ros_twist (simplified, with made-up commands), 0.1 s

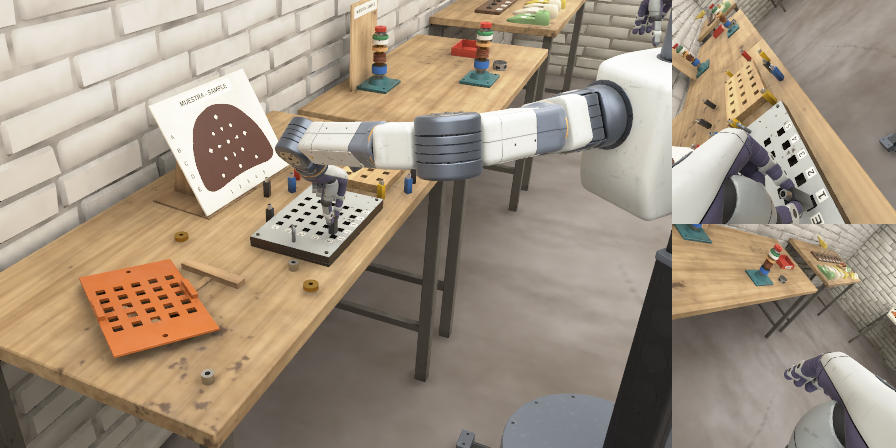R 398 -341 327, 0 0 -100, 88 -48 0, 96, tips 15 -12 123, 21 106 124, 4 106 125, -13 107 122, -28 104 102. L 331 565 74, 0 0 -100, -60 80 0, 3, tips 16 -33 124, 17 -57 126, 7 -45 63, -10 -43 56, -22 -42 51. Base. Camera -732 1107 726, 77 -40 -49, -46 -89 0

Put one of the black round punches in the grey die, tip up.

right_twist: {linear: {x: 0.000, y: 0.000, z: 0.000}, angular: {x: 0.00, y: 0.00, z: 0.00}}
right_gripper: {position: 0.096}
right_thumb: {thumb_x: 0.000, thumb_y: 0.000, thumb_z: 0.000}
right_index: {index_x: 0.000, index_y: 0.000, index_z: 0.000}
right_middle: {middle_x: 0.000, middle_y: 0.000, middle_z: 0.000}
right_ring: {ring_x: 0.000, ring_y: 0.000, ring_z: 0.000}
right_little: {little_x: 0.000, little_y: 0.000, little_z: 0.000}
left_twist: {linear: {x: 0.001, y: -0.002, z: -0.006}, angular: {x: -0.03, y: -0.04, z: 0.08}}
left_gripper: {position: 0.000}
left_thumb: {thumb_x: 0.000, thumb_y: 0.000, thumb_z: 0.000}
left_index: {index_x: 0.000, index_y: 0.000, index_z: 0.000}
left_middle: {middle_x: 0.000, middle_y: 0.000, middle_z: 0.000}
left_ring: {ring_x: 0.000, ring_y: 0.000, ring_z: 0.000}
left_little: {little_x: 0.000, little_y: 0.000, little_z: 0.000}
cmd_vel: {linear: {x: 0.000, y: 0.000}, angular: {z: 0.00}}
